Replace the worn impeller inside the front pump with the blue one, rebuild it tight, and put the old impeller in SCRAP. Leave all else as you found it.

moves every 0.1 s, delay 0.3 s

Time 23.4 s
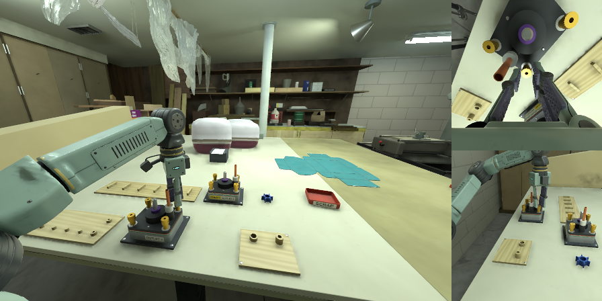C516 R458573351500600500461500592023e423543273

R500500500500553501500
R500501500500553501500e499509506
R500501500500553500500e500503502
R500500500500552500500e500500500
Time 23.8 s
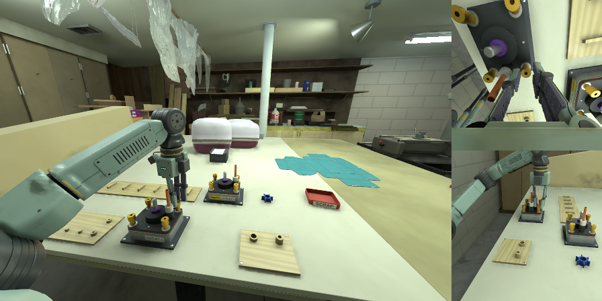C516 R458573351500600501541499591023e420551279

R500500500500553500500e500499500
R500500500500554500500e500500500
R500500500500554500500e500500500
R500500500500550500490e500500500
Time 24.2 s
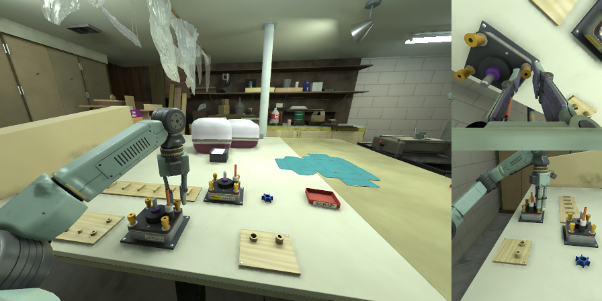C516 R458573351500600501594500535023e420554280

R500500500500533500500
R499500499500510500500
R500500499500481500500
R500499499500457500500
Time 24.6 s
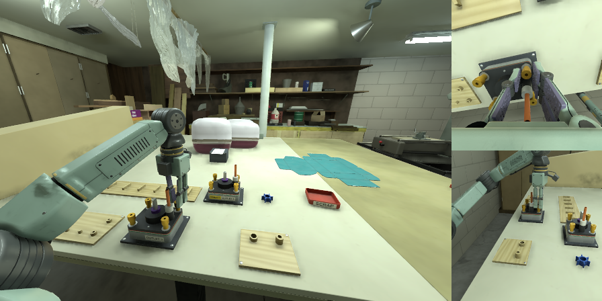C516 R458573351500600500590500457022e420554280

R500499499500447500494
R500499499500445500500
R501499499500445500500
R501499499499446500500e504489494
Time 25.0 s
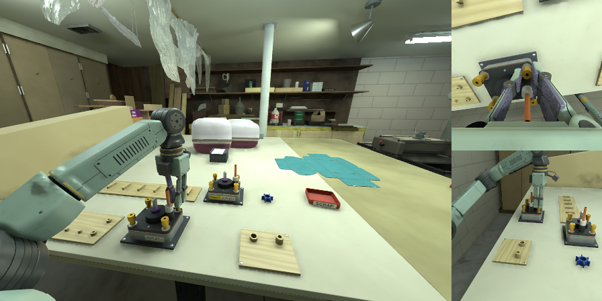C516 R458573351500600501597500477018e420551278

R501499499499446500500e502496498
R502498499500444500500e501499500
R502498499500444500500e500501501
R502498500500446499500e501498500
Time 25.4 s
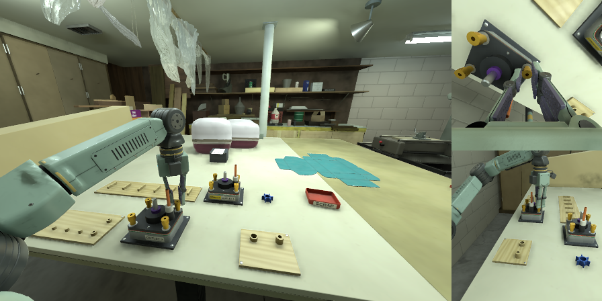C516 R458573351500600501583500555018e422544274

R502498500500445499500e501500501
R502498500500445500500e502496498
R502498501500444500500
R502497501501449499500e506487493
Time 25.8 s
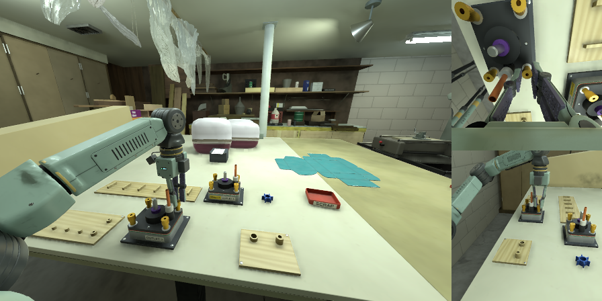C516 R458573351500600500516500599018e422544274

R502497501501468500500
hold
hold
hold
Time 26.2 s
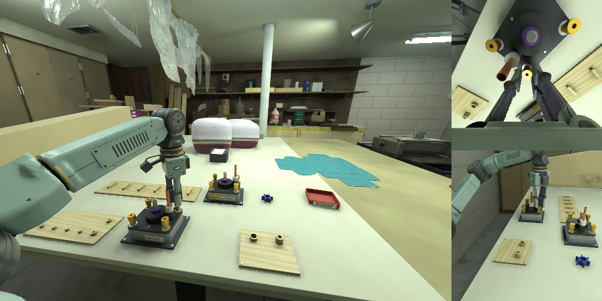C516 R458573351500600500439500579018e424541272

R500500500500500500500
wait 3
R501499501500501500510
R502498502501505499505
R501498502501524499500
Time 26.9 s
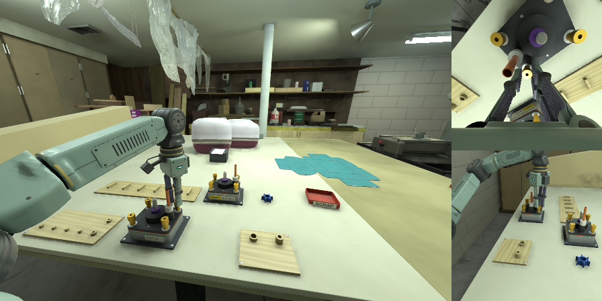C516 R458573350499600500432500573018e424540271

R500500501500543500500
R500501501500552500500
R500501500500554500500e493521513
R500500500500554501500
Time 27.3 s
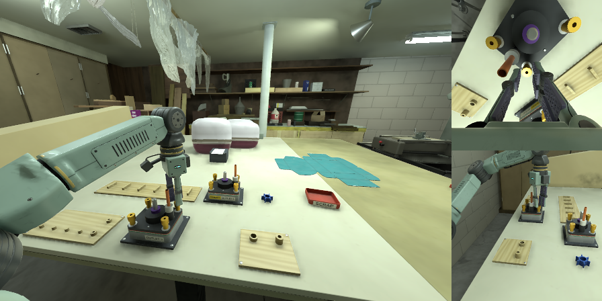C516 R458572351500600500452500588023e424541273

R500500500500553501500
R500500500500553500500
R500501500500553500500e498508505
R500501500500553500500e500500501
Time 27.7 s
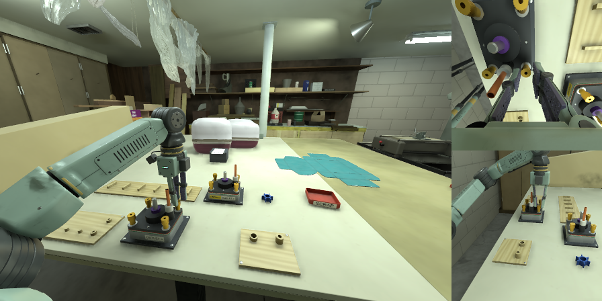C516 R458572351500600500531500595023e421549278

R500501500500552500500e500500500
R500501500500553500500e500501500
R500500500500553500500e500500500
R500500500500554500500e500500500
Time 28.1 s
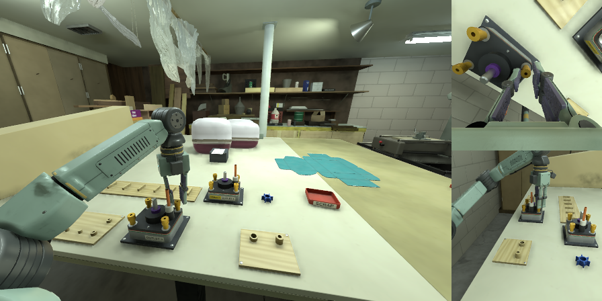C516 R458573351500600500590500543023e420553280

R500500500500551500491e500500500
R500501500500533500500
R499500500500510500500
R500500499500481500500
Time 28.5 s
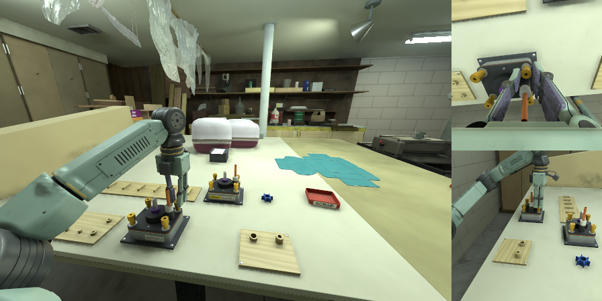C516 R458573351500600500594500465023e420553280

R500499499500457500500
R500499499500448500494
R501499499500446500500
R501499499500446500500
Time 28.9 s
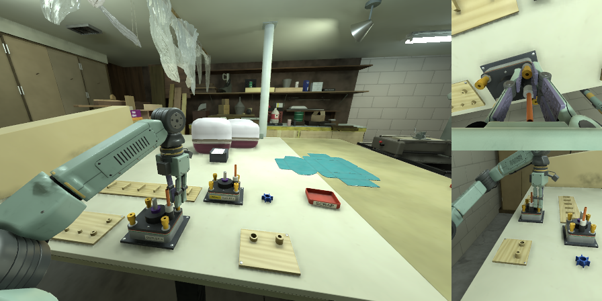C516 R458573351500600500595500467018e420552279

R501499499500444500500e504489494
R501499499500444500500e502495498
R502498499500445499500e500499499
R502498499500445499500e500501501
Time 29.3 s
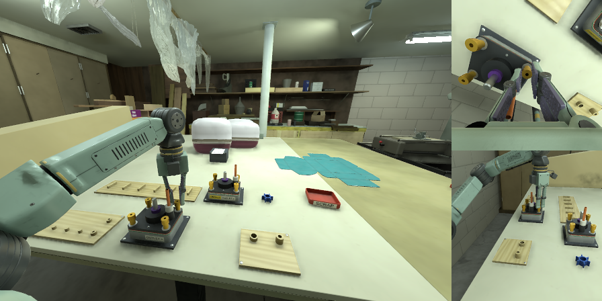C516 R458573351500600500589500546018e422545274

R502498500500446500500e501499500
R502498500500446500500e500501502
R502498500500446499500
R502498501500444499500e506487493
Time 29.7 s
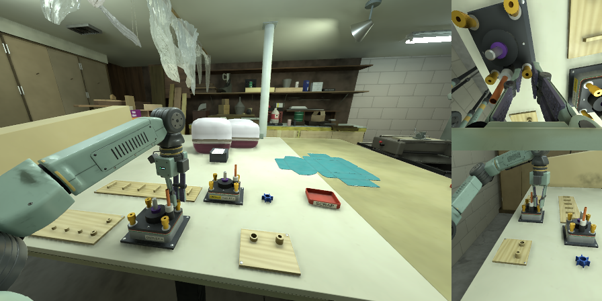C516 R458573351500600500525500597018e422544274

R502498501500448500500e506489494
R502498501500468500500
R502498501501489500500
hold
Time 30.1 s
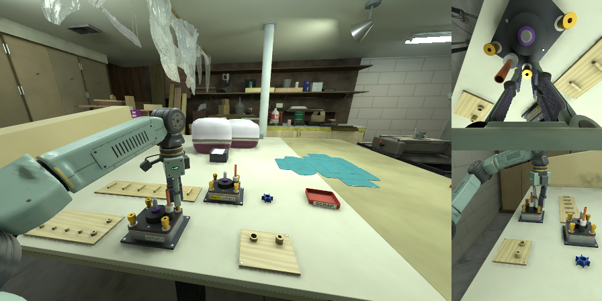C516 R458573351500600500446500584018e424541272

hold
R500500500500500500500
hold
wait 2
R501499501500502500510
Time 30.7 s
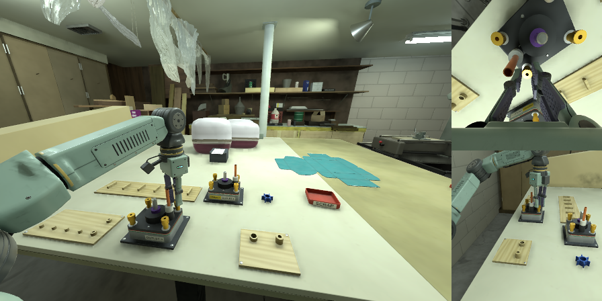C516 R458573350499600500431500572018e425540271

R502498502501507499505
R501498502501525499500
R500500501500543500500
R500501501500552501500
R500500500500554501500e493521514
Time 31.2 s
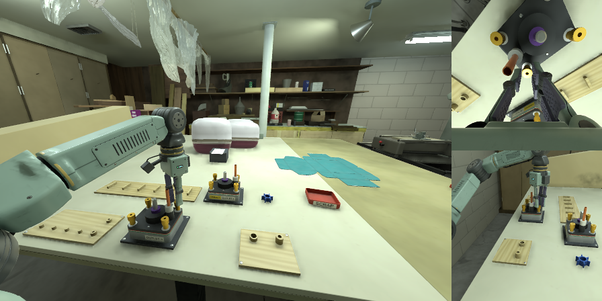C516 R458572351500600500434500575022e424540272

R500500500500554500500
R500501500500554500500
R500501500500554501500
R500501501500554501500e500506506
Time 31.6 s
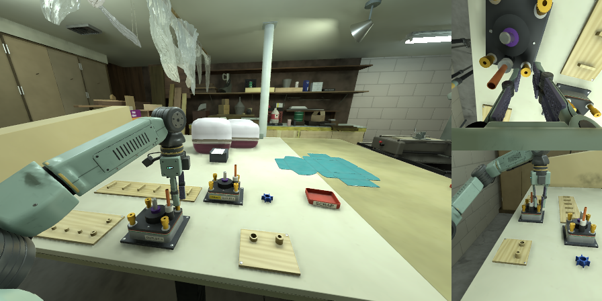C516 R458572351500600501500499600023e421547276

R500501500500553500500e500500500
R500500500500553500500e500499499
R500500500500553500500e500500500
R500501500500554500500e500500500
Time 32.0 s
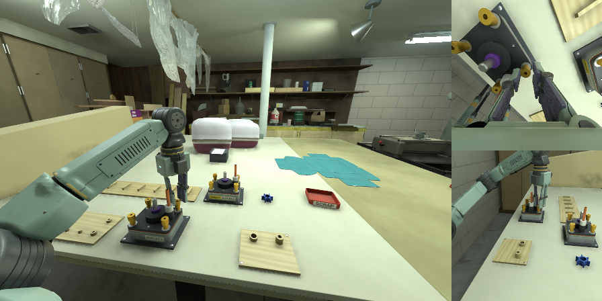C516 R458573351500600500573500568023e420553280

R500501500500554500500e500500500
R500500500500550500491e500500500
R499500500500532500500
R499500499500510500500
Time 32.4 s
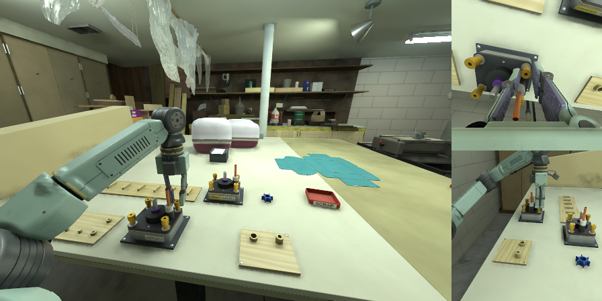C516 R458573351500600500600500494023e420553280

R500500499500481500500
R500500499500457500500
R500500499500446500494
R500500499500446500500
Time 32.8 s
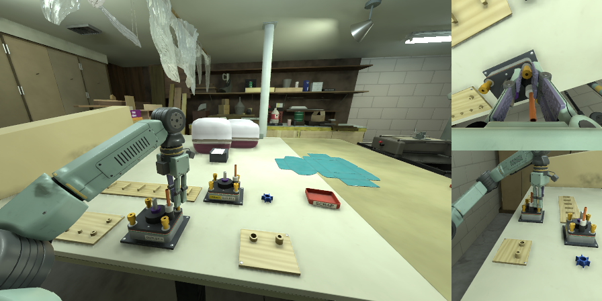C516 R458573351500600500586500448018e420554280

R500499499500444500500
R501499499499444500500e504489494
R501499499499444500500e503495498
R501499499500446500500e501498500
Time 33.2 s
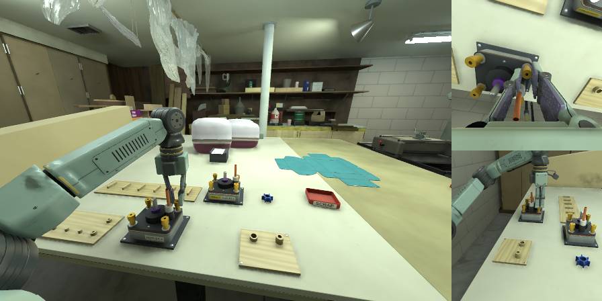C516 R458573351500600501599500517018e421547276

R502499499500446500500e500501501
R502499499500445499500e501499500
R502498500500445499500e500501501
R502498500500446499500e502496499
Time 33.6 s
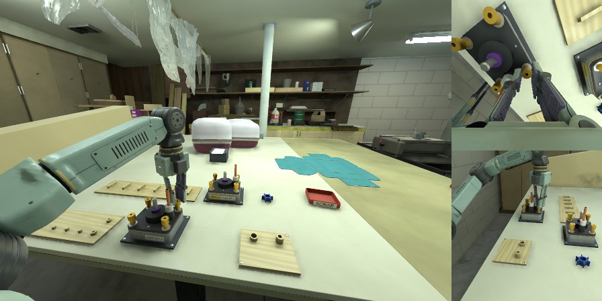C516 R458573351500600501553500585018e423544274

R502498500500445500500
R502498500500449500500e506488494
R502498501500469500500
R502498501500489499500
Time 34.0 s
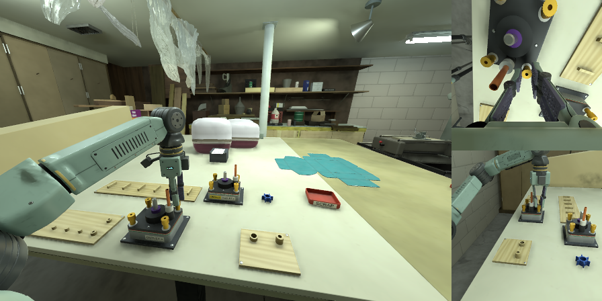C516 R458573351500600500474500597018e423543273

hold
hold
R502489501e501501503
R503481500501502500500e502501505
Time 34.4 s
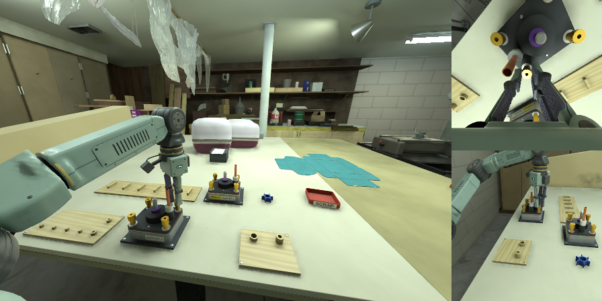C516 R458573351500600500431500573018e425540272

R505480498501507500500
R506488495501513500500
R504499497500515500500
hold
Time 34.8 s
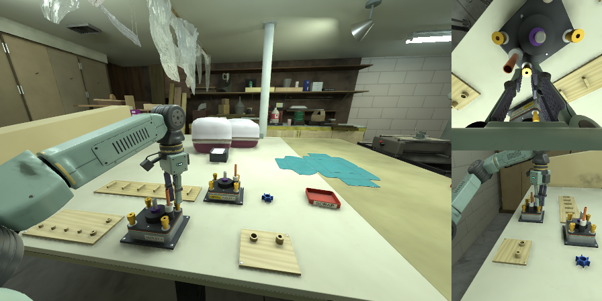C517 R458570350500600500432500573012e425540272

R501500499500503500500
hold
hold
R500500500500512500511
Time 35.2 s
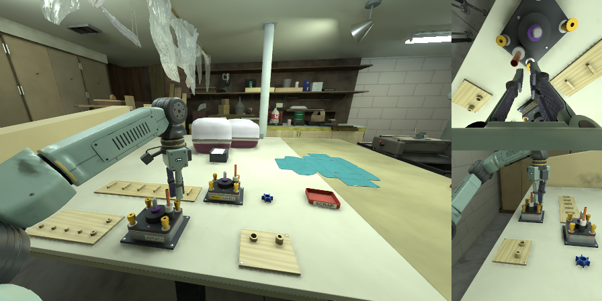C516 R460567349500600500445500584012e425541274

R499500501499524500500
R499501501499531500500
R499501501500535500500
R499501501500535500500
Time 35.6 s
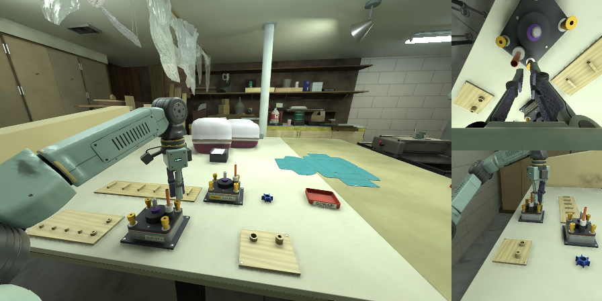C516 R460567349500600501452499588012e424541274

R499500501500535500500
R500501501500533500500e498507504
R499501501500533500500e499502501
R499501501500531500500
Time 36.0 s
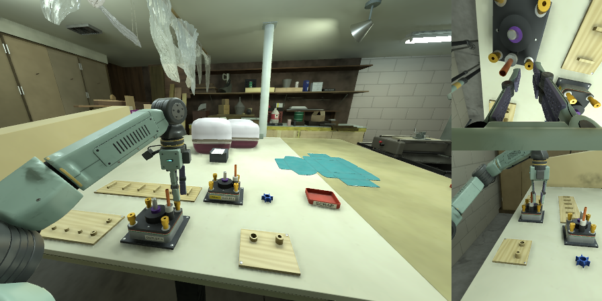C516 R459567350500600500501500600023e423546278

R499501501500530500500e500501500
R499501501500529500500e501498499
R499500500500530500500e500499499
R500500500500529500500e499501500
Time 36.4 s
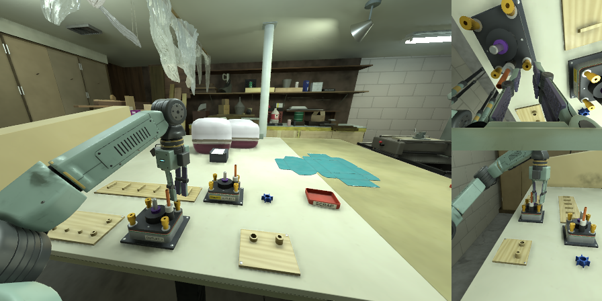C516 R459567350500600500548500588023e422549279

R499501501500529500500e500501501
R499501501500528500500e500501500
R500501501501527500500e499501499
R500501500501528500500e499500499
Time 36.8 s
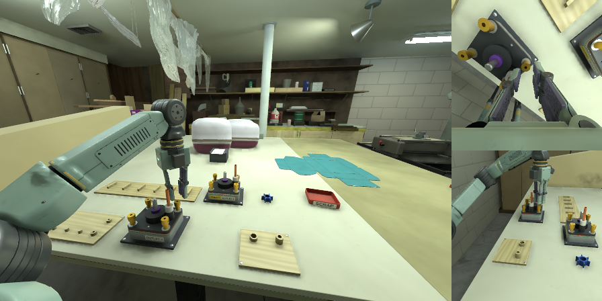C516 R459568350500600500581500558023e422548279

R499501500500527500500
R499501501500527500500e500501501
R500501501500528500500e501499500
R500500500500527500500e500499500
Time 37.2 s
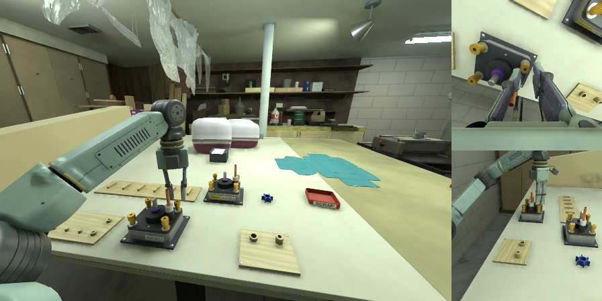C516 R459568351500600500598500519023e422549279

R499501500500525500500
R499504501500524500500e499503501
R499507501500520500500e499503500
R499509500500512500500
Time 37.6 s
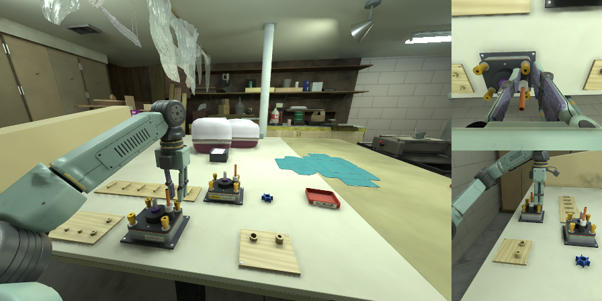C516 R458568351500600500597500477023e422549279

R500511500
R500508500
hold
hold
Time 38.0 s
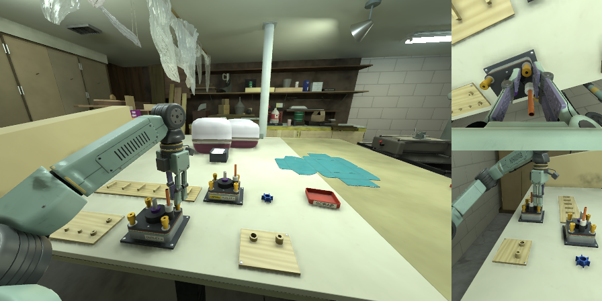C516 R458571351500600500587500450023e421551279

R500499500500500500490
R500499500500496500500
R500500500500477500500
R500500499500457500500
R500499499500448500500
